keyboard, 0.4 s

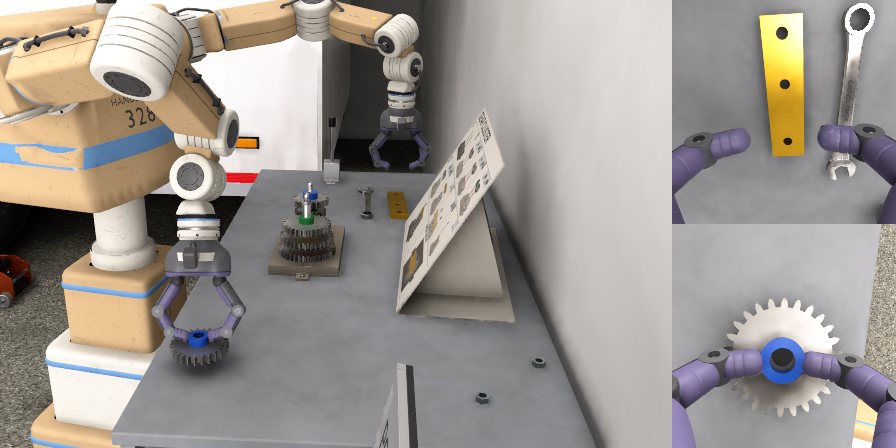R -193 526 884, 1 93 -38, -100 0 -1, 23, tips 0 -21 130, 0 19 130. L 148 470 1560, 0 100 0, -100 0 3, 43, tips 0 30 130, 0 -30 130. Base. Camera 562, 0 36 93, 100 -1 0

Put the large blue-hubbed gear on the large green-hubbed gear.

R> d23 r35 w55 q22 x15 thumb 0 1 0 index 0 -1 0 L> x1
